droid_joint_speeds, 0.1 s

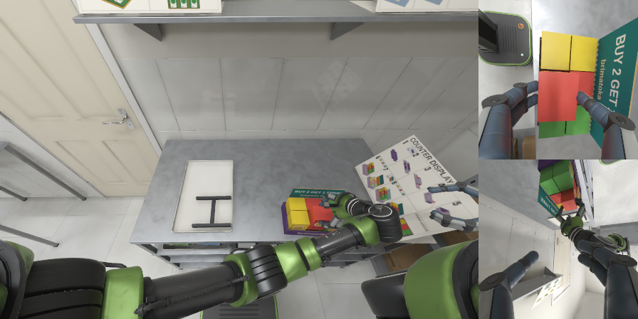R joints 80 28 111 85 -109 -159, 319 -543 1237, 42 76 -50, -90 42 -12, 60, tips 0 -39 145, 12 38 147, -12 38 147. L joints -72 44 60 -50 -92 -124, 381 -334 1015, 17 24 -96, 98 -8 16, 53, tips 0 35 145, 12 -35 147, -12 -35 147. Torso joints 677. Base. Head 0 50. Camera 109 -5 1678, 64 0 -77, 0 -100 0

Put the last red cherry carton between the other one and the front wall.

[0.00, 0.00, 0.00, 0.00, 0.00, 0.00, 0.52, 0.000, 0.000, 0.000, 0.000, 0.000, 0.000, 0.000, 0.000, 0.000, 0.00, -0.03, -0.20, 0.00, 0.15, 0.18, 0.70, 0.000, 0.000, 0.000, 0.000, 0.000, 0.000, 0.000, 0.000, 0.000, 0.000, 0.000, 0.000, 0.00, 0.00, 0.00]
